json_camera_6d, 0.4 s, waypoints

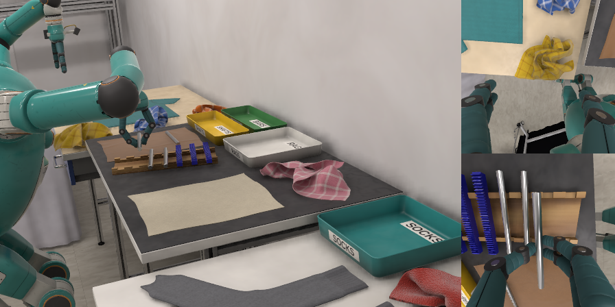R -258 -38 1626, 14 94 31, -98 19 -11, 6, tips 0 -10 145, 12 13 146, -12 13 146. L -601 -311 2042, 8 95 30, 36 25 -90, 126, tips 0 75 145, 12 -74 147, -12 -74 147. Base. Camera 498, -8 -95 -30
{"right": {"position": [-0.258, -0.038, 1.626], "rotation": [0.163, 0.288, -0.944, -0.976, 0.187, -0.111], "gripper": 0.006, "thumb": [0.000, -0.010, 0.145], "index": [0.012, 0.013, 0.146], "middle": [-0.012, 0.013, 0.146]}, "left": {"position": [-0.601, -0.311, 2.042], "rotation": [0.930, -0.181, 0.320, 0.359, 0.254, -0.898], "gripper": 0.126, "thumb": [0.000, 0.075, 0.145], "index": [0.012, -0.074, 0.147], "middle": [-0.012, -0.074, 0.147]}, "base": [0.000, 0.000, 0.000]}

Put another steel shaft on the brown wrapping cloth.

{"right": {"position": [-0.225, -0.087, 1.771], "rotation": [0.284, 0.270, -0.920, -0.903, 0.397, -0.162], "gripper": 0.000, "thumb": [0.000, 0.007, 0.136], "index": [0.012, -0.001, 0.141], "middle": [-0.012, -0.001, 0.141]}, "left": {"position": [-0.601, -0.311, 2.043], "rotation": [0.930, -0.182, 0.320, 0.359, 0.253, -0.898], "gripper": 0.126, "thumb": [0.000, 0.075, 0.145], "index": [0.012, -0.074, 0.147], "middle": [-0.012, -0.074, 0.147]}, "base": [0.000, 0.000, 0.000]}
